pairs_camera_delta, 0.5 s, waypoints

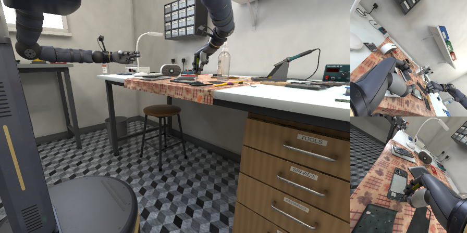R 111 -216 852, -14 92 37, -47 -39 80, 0, tips 15 39 124, 24 59 126, 6 48 123, -10 43 56, -22 42 51. L -230 -357 1012, 85 15 -50, -53 25 -81, 35, tips 15 -22 124, 24 -72 125, 6 -72 125, -10 -40 66, -22 -39 59. Base. Camera 856, 0 -96 -29

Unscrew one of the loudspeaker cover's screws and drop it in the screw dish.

R: position x=+0 y=+10 z=+2 rotation rx=-0.6 ry=-7.3 rz=-2.2 thumb thumb_x=+1 thumb_y=+14 thumb_z=-5 index index_x=-2 index_y=-9 index_z=-3 middle middle_x=+0 middle_y=-3 middle_z=-2 ring ring_x=+0 ring_y=+0 ring_z=+0 little little_x=+1 little_y=-1 little_z=+0 | L: position x=+1 y=+0 z=+1 rotation rx=-0.1 ry=+0.0 rz=+0.1 grip=-1 thumb thumb_x=+0 thumb_y=+0 thumb_z=+0 index index_x=+0 index_y=+0 index_z=+0 middle middle_x=+0 middle_y=+0 middle_z=+0 ring ring_x=+0 ring_y=+0 ring_z=+0 little little_x=+0 little_y=+0 little_z=-1 | base forward=+0 left=+0 turn_left=+0.0
